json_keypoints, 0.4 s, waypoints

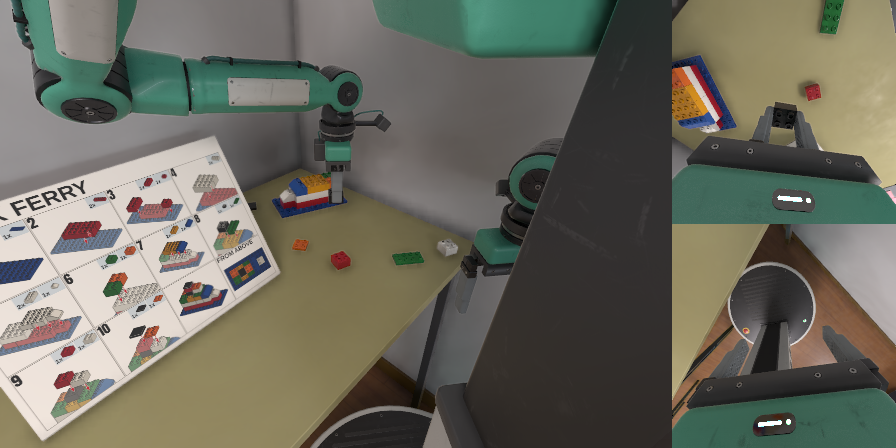R 124 -102 108, 0 0 -100, 0 -100 0, 110. L 428 109 139, -1 1 -100, -100 8 1, 30. Base. Camera -204 190 491, 82 -11 -56, -12 -99 1
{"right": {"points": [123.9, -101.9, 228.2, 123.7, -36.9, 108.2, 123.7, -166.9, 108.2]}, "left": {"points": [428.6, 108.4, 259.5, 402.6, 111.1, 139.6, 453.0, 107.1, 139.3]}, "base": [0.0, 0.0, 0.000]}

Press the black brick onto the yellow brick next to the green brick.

{"right": {"points": [124.4, -102.0, 228.1, 124.0, -37.1, 108.1, 124.0, -167.1, 108.2]}, "left": {"points": [590.8, 122.0, 255.3, 573.5, 119.3, 135.3, 608.2, 127.3, 135.4]}, "base": [-0.1, 0.0, 0.000]}
